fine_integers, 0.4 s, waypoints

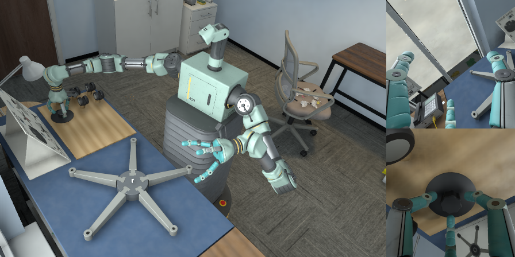R 456 -636 40, 0 0 -100, 97 26 0, 60, tips 0 -38 147, 33 19 147, -33 19 147. L 477 248 367, 88 -47 -8, -47 -88 -4, 142, tips 0 82 147, 71 -41 147, -71 -41 147. Base. Camera 1128 633 1172, -64 -40 -66, -62 78 12
45602,-63638,4039,-19150,-24862,7,5996,0,-3799,14663,3268,1916,14654,-3285,1924,14673,47710,24765,36664,20336,-5511,18993,14210,0,8199,14658,7109,-4103,14653,-7105,-4102,14655,0,0,0

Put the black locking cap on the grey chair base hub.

45582,-63612,3050,-19148,-24872,3,5986,0,-3810,14662,3283,1933,14654,-3298,1940,14673,47694,24779,36672,20329,-5494,18990,14210,0,8202,14656,7110,-4105,14652,-7110,-4105,14652,-1,13,-5
